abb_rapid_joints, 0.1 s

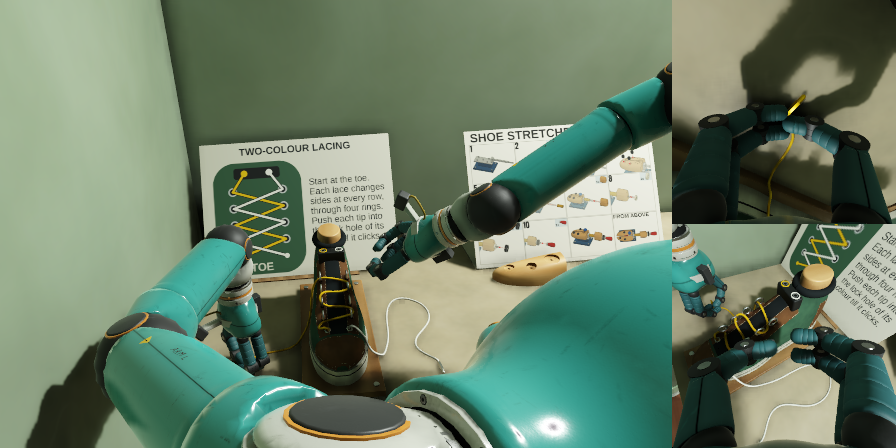R joints 104 68 -105 124 20 -42 173, 545 -108 160, 73 37 -57, 55 -82 17, 13, tips 0 -15 129, 12 14 130, -12 14 131. L joints 79 29 -62 55 72 -85 -131, 593 127 -1, 1 0 -100, 99 17 1, 0, tips 0 7 129, 12 -5 130, -12 -1 130. Torso joints 472. Base. Camera -125 320 613, 79 -42 -44, -49 -87 -5
T_ROB_R: MoveAbsJ [103.6,67.5,-105.0,123.9,20.3,-41.9,173.0], vmax, fine, tool0;
T_ROB_R: g_MoveTo 12.6;
T_ROB_R: Set_thumb [0.0,-15.5,129.2];
T_ROB_R: Set_index [11.5,14.3,130.3];
T_ROB_R: Set_middle [-11.5,14.0,130.6];
T_ROB_L: MoveAbsJ [79.2,29.4,-61.5,55.0,72.1,-84.7,-131.2], vmax, fine, tool0;
T_ROB_L: g_MoveTo 0.0;
T_ROB_L: Set_thumb [0.0,7.3,129.2];
T_ROB_L: Set_index [11.5,-4.6,130.2];
T_ROB_L: Set_middle [-11.5,-0.8,130.3];
Set_torso [471.5];
Set_base [0.0,0.0,0.0];

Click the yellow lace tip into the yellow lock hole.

T_ROB_R: MoveAbsJ [103.7,67.6,-105.0,124.0,20.4,-41.9,173.0], vmax, fine, tool0;
T_ROB_R: g_MoveTo 13.1;
T_ROB_R: Set_thumb [0.0,-15.3,129.1];
T_ROB_R: Set_index [11.5,13.9,130.9];
T_ROB_R: Set_middle [-11.5,13.8,130.8];
T_ROB_L: MoveAbsJ [80.3,30.1,-63.2,55.6,73.9,-84.4,-130.7], vmax, fine, tool0;
T_ROB_L: g_MoveTo 0.3;
T_ROB_L: Set_thumb [0.0,2.3,126.0];
T_ROB_L: Set_index [11.5,-0.1,127.7];
T_ROB_L: Set_middle [-11.5,3.3,128.0];
Set_base [0.2,-0.1,0.0];
